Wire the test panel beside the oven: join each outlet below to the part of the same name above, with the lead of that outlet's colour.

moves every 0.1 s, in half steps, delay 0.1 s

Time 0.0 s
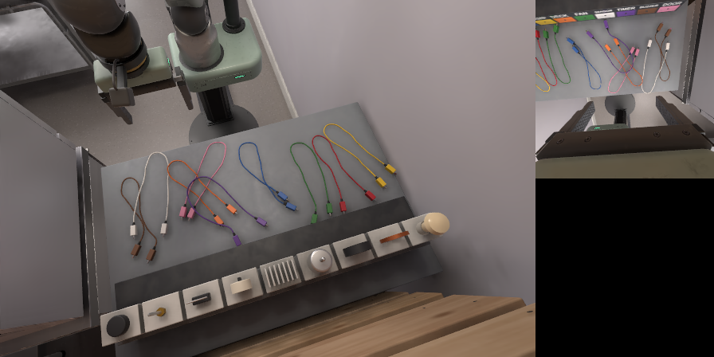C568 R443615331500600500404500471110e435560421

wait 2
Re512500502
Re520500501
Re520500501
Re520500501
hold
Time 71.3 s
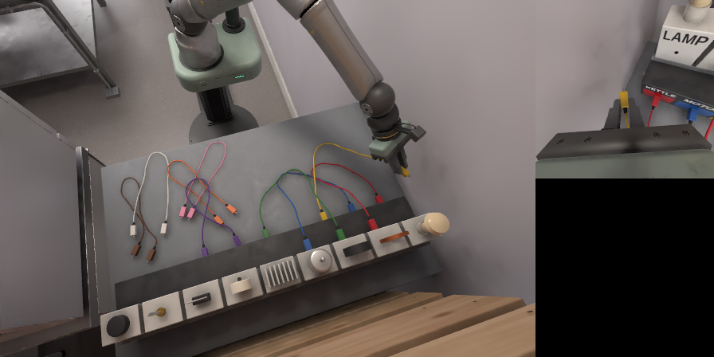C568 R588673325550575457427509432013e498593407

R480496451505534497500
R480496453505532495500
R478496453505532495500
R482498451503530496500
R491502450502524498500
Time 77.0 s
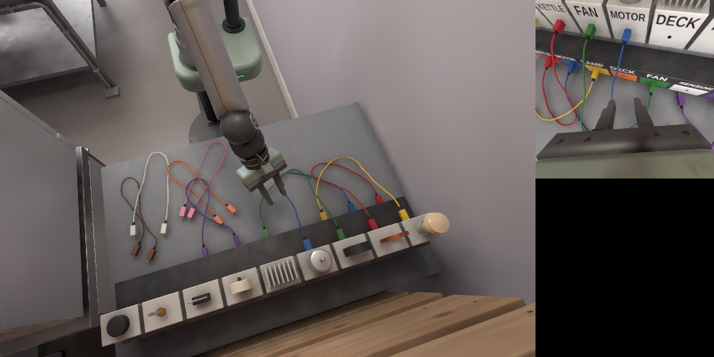C568 R500674305538582457421504439032e446573396

R400536507501486504500
R402538505501488506500
R409538504501488506500
R425532504499490504500
R445522503500494502500
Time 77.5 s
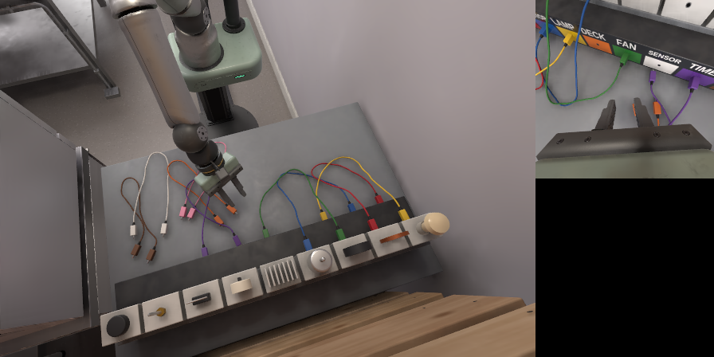C568 R474684307539584463430501429032e426575393

R473510502500496502500
R492504501
hold
hold
R509522493500496500500
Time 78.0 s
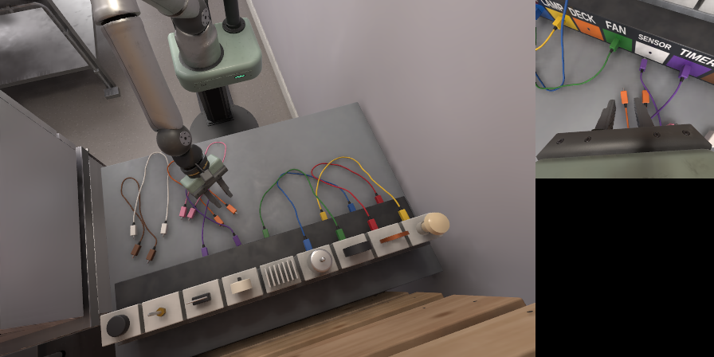C568 R466687307539585464432500427032e420576392

R514542488500490500500
R514544488500490500500
R509536493
R507530495500498500500
R505526497
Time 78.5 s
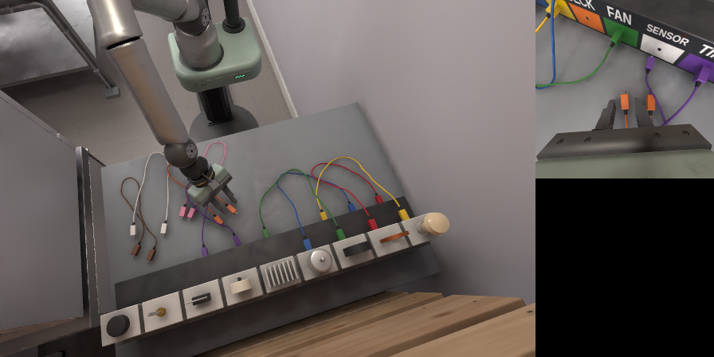C568 R469695305541585466436500423032e418583385

R502516498
hold
hold
R500498500500500500468
hold
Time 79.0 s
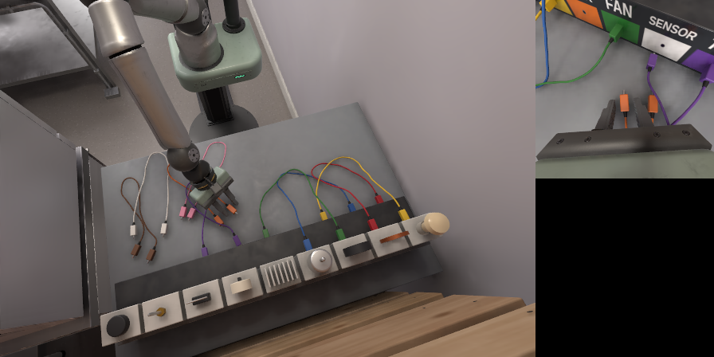C568 R470699305541585466437500423032e418585382

R500500500
hold
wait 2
R511478495500506500500
R523454491500512500500
R544446488500520500500
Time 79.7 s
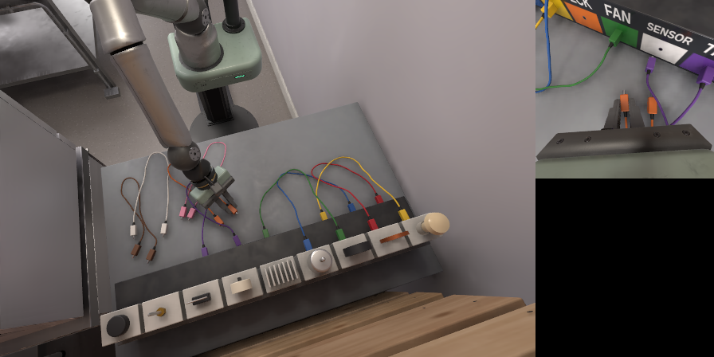C568 R471696304540585465434500425013e419584383

R557452484500526500500
R569470483500530502500
R575490482500534500500
R579504481500534500500
R577508480500534500500
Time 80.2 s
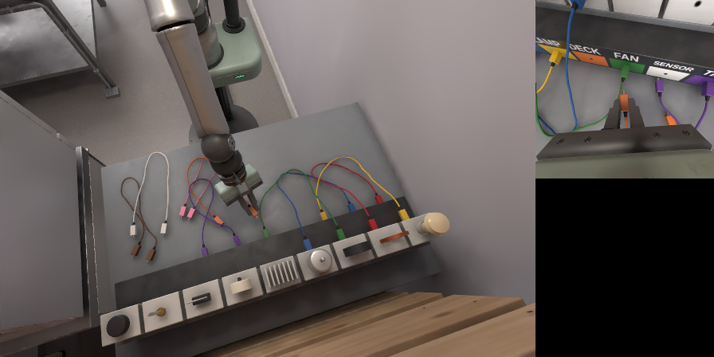C568 R489688300529585456416501445013e444578389

R579508483500534500500
R577508484500530502500
R568512491500522502500
R557516498498514500500
R546520504498508500500
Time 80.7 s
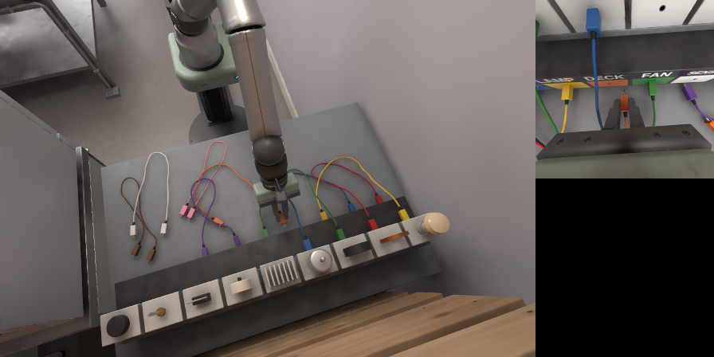C568 R508690296516585450405500469013e476585394

R537520507
R520512505
hold
hold
R503500492
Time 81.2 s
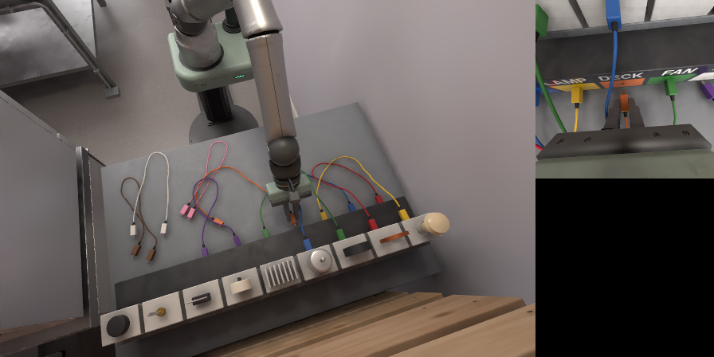C568 R515694297515585449404500471013e484590395

R506500487502500500500
R506500485
R504500486
R504500484e507512495
R504500484e507512495
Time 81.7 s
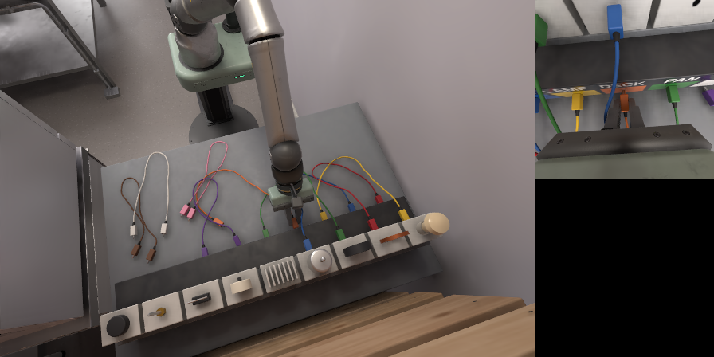C568 R516694293515585450404500471013e485592394

R507500481e505512493
R507502481e503512490
R504502484e501510492
R504502482e501510492
hold
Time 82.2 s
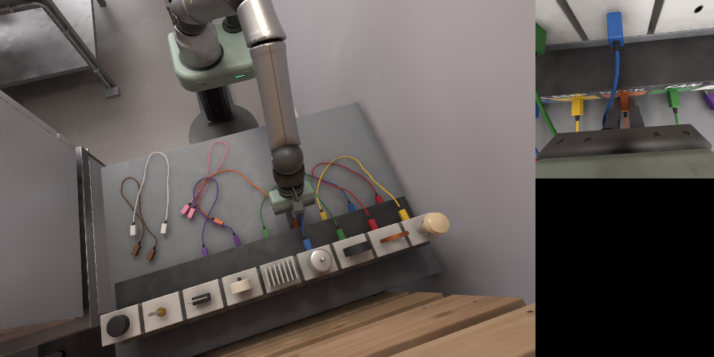C568 R517693291515586451404500471013e486594393

hold
R504502488
R503502494
hold
R501502494
hold
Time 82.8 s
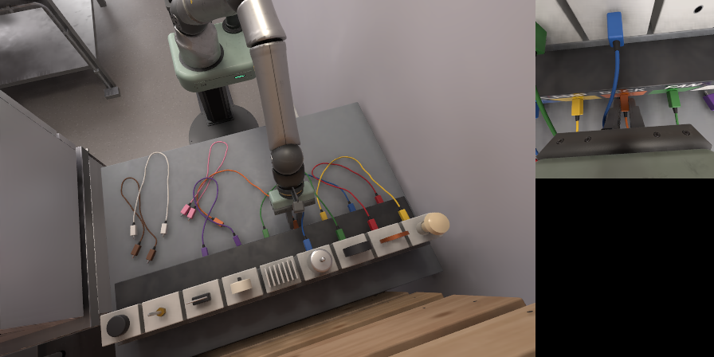C568 R517693291515585450404500471013e486594393

hold
R500502498
R500502502
hold
R500502502500500500519
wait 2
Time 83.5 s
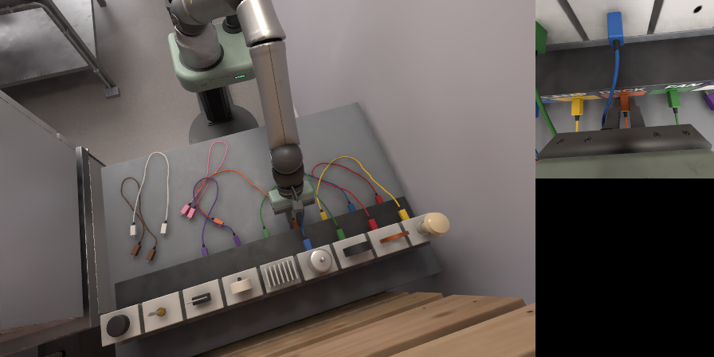C568 R517694292515585450404500471028e486593393

hold
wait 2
R494478513
R485460524500502500500
R460458527500508500500
R433472521500516500500
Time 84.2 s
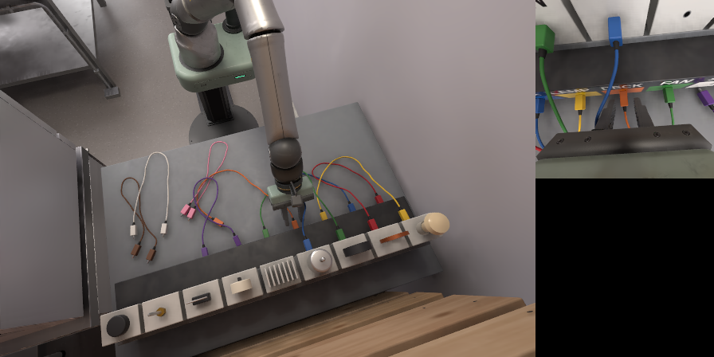C568 R515689294515585449404500471032e484589396

R409482516500522500500
R397488514500524500500
R393494514500526500500
R391494511500528500500
R391494511500526500500
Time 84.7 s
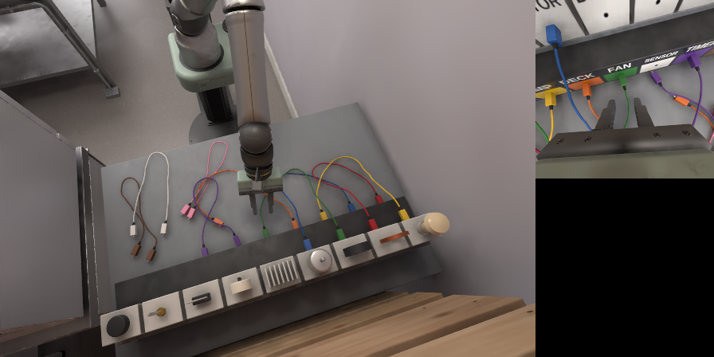C568 R490684299505585447400500491032e478580402

R391492513500526500500
R391494513500526502500
R395498512502526502500
R393506512502526500500
R397514512500526500500
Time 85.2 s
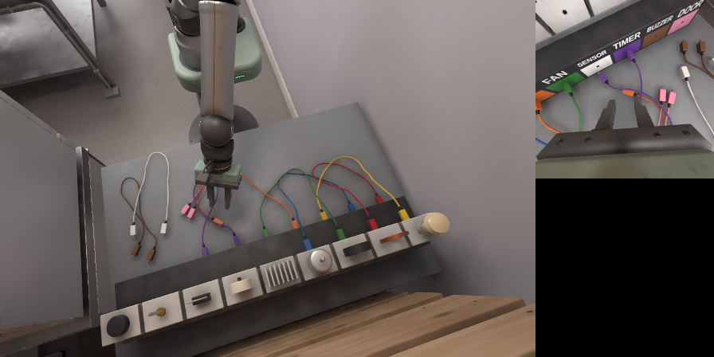C568 R461683303491585448401500516032e472576404

R420518509500520500500
R445520507500514500500
R469512504500508502500
hold
R502500500500500500500
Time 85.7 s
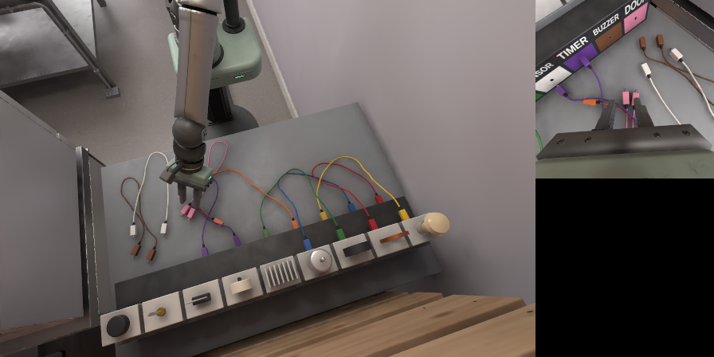C568 R441687305483585450405500532032e467576400

hold
hold
R493508479500500500490
R484518457
R481528449
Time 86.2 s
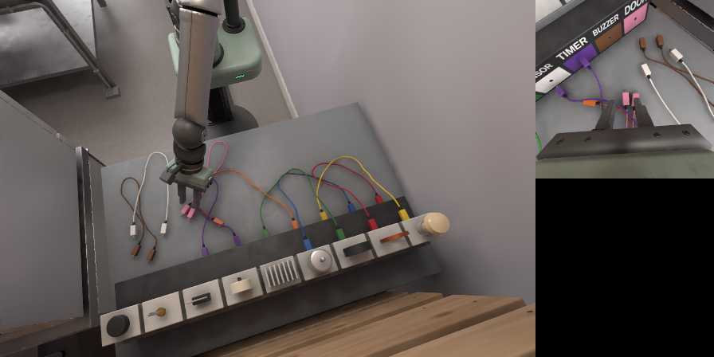C568 R441687303483585450405500532030e467577398

R484530455
R490534470
R498534488
R501528504
R504522515
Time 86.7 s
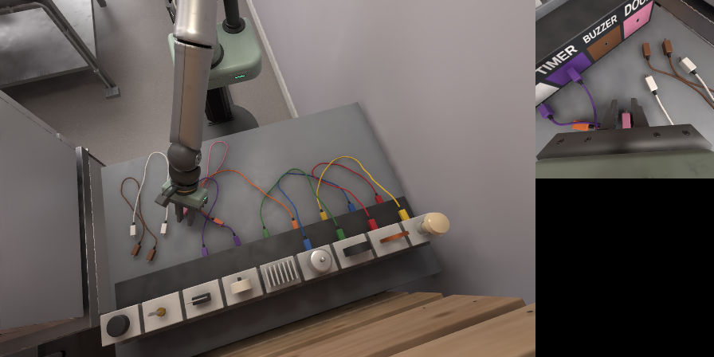C568 R437696294483585450405500533022e464585387

R507510521
R511504526
R510502528
R508504527
R506504517
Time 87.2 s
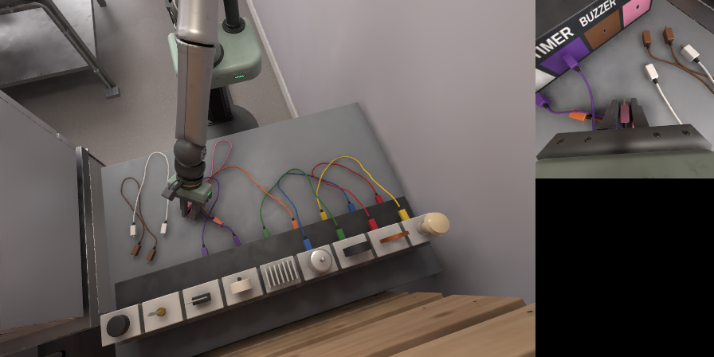C568 R439699299483585450405500532022e465583389

hold
hold
R500504502502500500478
hold
hold
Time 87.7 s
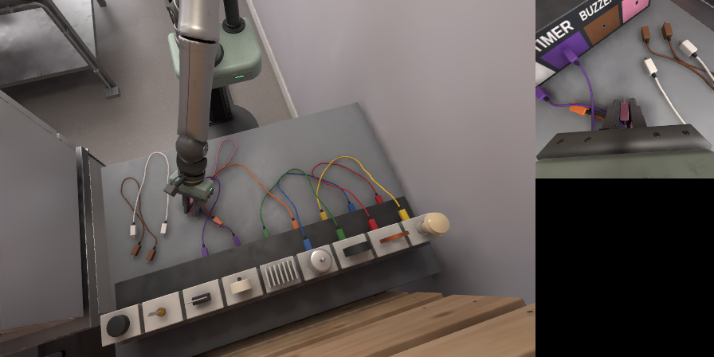C568 R440699301482585450405500532014e465583390

hold
hold
hold
R503476494500494498500
R506446485500488498500
R507424477500484500500
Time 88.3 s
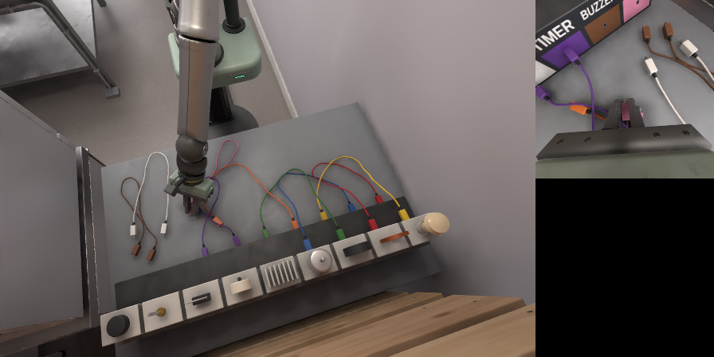C568 R440697301484585450405500531013e464582391

R512418471500480500500e482472528
R518420458500476500500e476480515
R524430445500470500500e466490497
R530452429500466500500
R535472418500466500500
